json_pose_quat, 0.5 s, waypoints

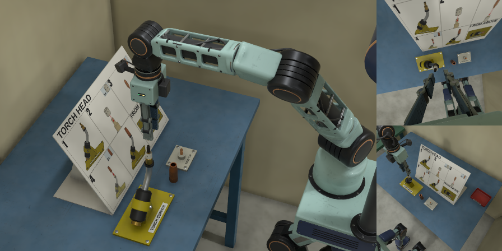R 508 142 1088, 0 0 -100, 8 -100 0, 30. Camera -19 1188 2217, 27 -67 -69, -93 -38 0
{"arm": {"position": [0.508, 0.142, 1.088], "rotation": [0.000, 0.999, 0.041, 0.001], "gripper": 0.030}}

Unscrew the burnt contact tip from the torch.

{"arm": {"position": [0.511, 0.156, 1.036], "rotation": [0.000, 1.000, 0.011, -0.004]}}
